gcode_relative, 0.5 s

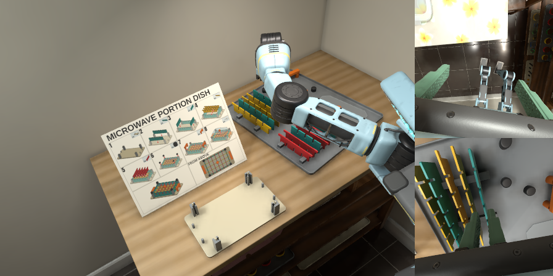R 244 -793 103, -1 0 -100, -90 -43 1, 14. L 387 193 248, 0 0 -100, 0 -100 0, 110. Base. Camera 615 199 905, -6 -71 -70, -97 21 -13

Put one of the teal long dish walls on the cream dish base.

T1 G91 G1 X0.2 Y-1.6 Z-45.4 A0.1 B0.0 C-0.6 S13.8
